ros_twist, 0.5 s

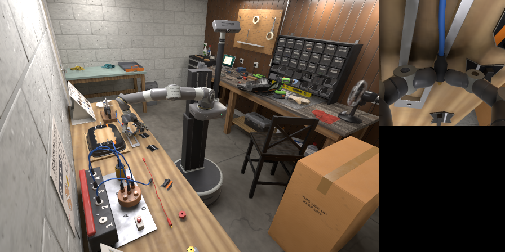R 60 -610 27, 22 18 -96, -41 91 8, 9, tips 0 -19 158, 30 107 170, 0 14 160, -30 107 170. Base. Camera 1424 -745 867, -79 35 -49, 38 92 5

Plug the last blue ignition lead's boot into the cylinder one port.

twist: {linear: {x: 0.000, y: -0.003, z: -0.010}, angular: {x: 0.02, y: 0.00, z: -0.01}}
gripper: {position: 0.000}
thumb: {thumb_x: 0.000, thumb_y: 0.001, thumb_z: -0.001}
index: {index_x: 0.000, index_y: -0.011, index_z: 0.005}
middle: {middle_x: 0.000, middle_y: 0.000, middle_z: 0.001}
ring: {ring_x: 0.000, ring_y: -0.006, ring_z: 0.003}
cmd_vel: {linear: {x: 0.000, y: 0.000}, angular: {z: 0.000}}
